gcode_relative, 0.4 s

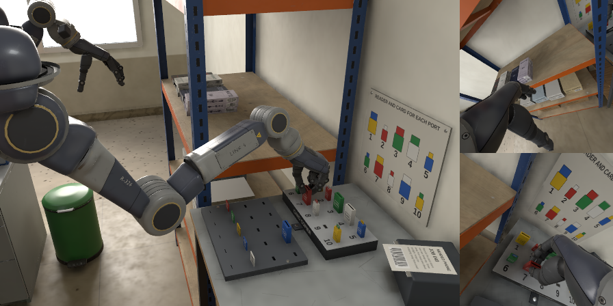R 672 -161 59, 3 7 -100, 94 -33 1, 6, tips 15 36 124, 24 56 126, 6 57 125, -10 43 56, -22 41 51. L 326 355 259, 0 0 -100, -100 0 0, 96, tips 15 12 123, 21 -106 124, 4 -106 125, -13 -107 122, -28 -104 102. Base. Camera 66 -790 583, 46 77 -44, 85 -52 -2

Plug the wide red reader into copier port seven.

T1 G91 G1 X0.5 Y0.1 Z-8.7 A0.0 B0.0 C0.0 S0.0
T1 M100 (thumb) 0.9 5.2 -2.5
T1 M100 (index) -0.9 -2.8 -1.2
T1 M100 (middle) -0.2 -3.9 -1.7
T2 G91 G1 X-0.6 Y0.1 Z0.2
